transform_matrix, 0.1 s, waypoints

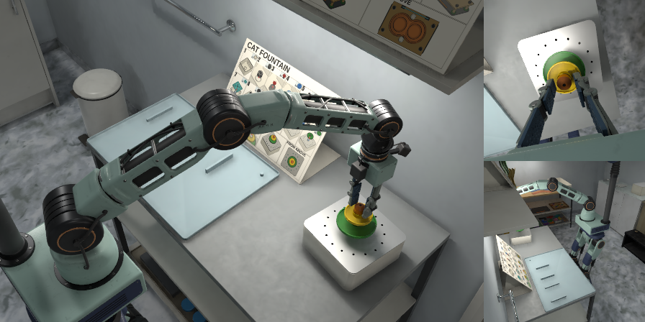R 627 -283 201, 0 0 -100, -13 -99 0, 37. Base. Camera -137 -694 1205, 46 52 -72, 74 -67 -1
matrix: 0.992 -0.130 -0.003 0.627 -0.130 -0.992 -0.002 -0.283 -0.003 0.002 -1.000 0.201; gripper: 0.037
base: 0.000 0.000 0.000

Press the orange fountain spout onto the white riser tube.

matrix: 0.992 -0.129 0.003 0.613 -0.129 -0.992 0.004 -0.284 0.003 -0.004 -1.000 0.241
